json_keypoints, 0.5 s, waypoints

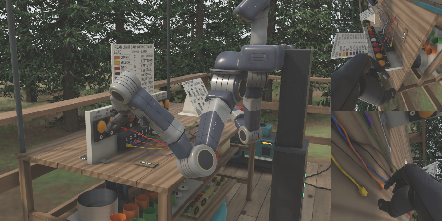R 401 -581 83, -13 -57 -81, 98 -22 0, 12, tips 15 28 124, 15 67 125, 6 43 74, -10 40 66, -21 39 59. L 402 440 286, 71 0 -71, 1 100 0, 13, tips 15 -27 124, 15 -67 126, 6 -44 74, -10 -41 66, -21 -39 59. Base. Camera -228 1265 556, 45 -87 -20, -89 -46 0
{"right": {"points": [416.0, -512.4, 180.6, 384.7, -577.2, 83.2, 416.4, -584.2, 83.1], "thumb": [15.2, 27.6, 124.0], "index": [15.4, 66.6, 125.1], "middle": [6.1, 43.4, 74.3], "ring": [-9.7, 40.3, 66.0], "little": [-21.1, 39.3, 59.4]}, "left": {"points": [316.9, 440.3, 371.3, 401.8, 456.4, 286.4, 401.7, 423.5, 286.3], "thumb": [15.3, -27.4, 124.5], "index": [14.9, -66.9, 125.8], "middle": [6.2, -43.6, 74.2], "ring": [-9.7, -40.7, 65.6], "little": [-21.4, -38.8, 59.4]}, "base": [0.0, 0.0, 0.000]}

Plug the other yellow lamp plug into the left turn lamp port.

{"right": {"points": [418.0, -519.0, 174.8, 385.1, -583.4, 77.7, 416.7, -591.3, 77.6], "thumb": [15.0, 27.4, 124.0], "index": [14.9, 66.8, 124.8], "middle": [5.7, 43.6, 73.8], "ring": [-9.9, 40.0, 66.0], "little": [-20.8, 39.3, 59.6]}, "left": {"points": [316.5, 440.6, 371.3, 401.4, 456.7, 286.4, 401.3, 423.9, 286.3], "thumb": [14.9, -27.0, 124.0], "index": [14.6, -66.8, 125.8], "middle": [6.1, -43.7, 74.2], "ring": [-9.7, -40.6, 65.0], "little": [-20.8, -38.2, 58.5]}, "base": [0.2, -0.1, 0.000]}
